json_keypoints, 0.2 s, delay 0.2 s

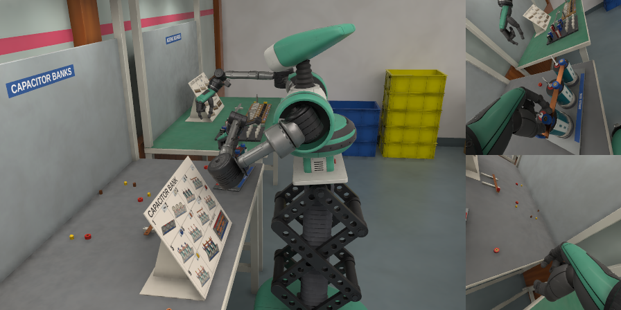R 524 -497 223, 1 0 -100, 76 65 1, 16, tips 15 25 124, 15 69 125, 6 44 74, -10 40 66, -21 39 59. L 336 -156 142, -1 -1 -100, -56 83 0, 3, tips 0 -34 125, 29 -58 126, 6 -45 69, -10 -42 62, -22 -41 56. Base. Camera 58 1493 784, 15 -92 -36, -99 -15 -3
{"right": {"points": [522.2, -496.7, 343.2, 510.2, -508.7, 223.1, 537.7, -485.3, 223.4], "thumb": [15.3, 25.2, 124.1], "index": [15.2, 69.1, 125.2], "middle": [6.3, 43.7, 74.2], "ring": [-9.7, 40.1, 66.0], "little": [-21.2, 39.3, 59.1]}, "left": {"points": [336.7, -154.6, 261.8, 329.2, -146.5, 141.7, 341.9, -165.4, 141.8], "thumb": [0.2, -34.0, 124.6], "index": [29.2, -58.4, 125.7], "middle": [6.3, -45.1, 69.3], "ring": [-9.7, -41.6, 61.9], "little": [-22.0, -40.7, 55.8]}, "base": [0.0, 0.0, 0.000]}

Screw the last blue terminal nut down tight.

{"right": {"points": [522.3, -496.5, 343.3, 510.2, -508.5, 223.2, 537.9, -485.0, 223.5], "thumb": [15.1, 25.0, 124.1], "index": [15.0, 68.9, 125.2], "middle": [6.1, 43.9, 73.7], "ring": [-9.8, 40.1, 65.5], "little": [-21.0, 39.3, 59.2]}, "left": {"points": [336.5, -154.7, 261.7, 325.7, -141.8, 141.7, 344.9, -170.4, 141.8], "thumb": [17.0, -25.7, 124.7], "index": [14.8, -66.3, 125.8], "middle": [6.3, -45.1, 68.5], "ring": [-9.7, -41.6, 62.1], "little": [-21.8, -40.8, 55.8]}}
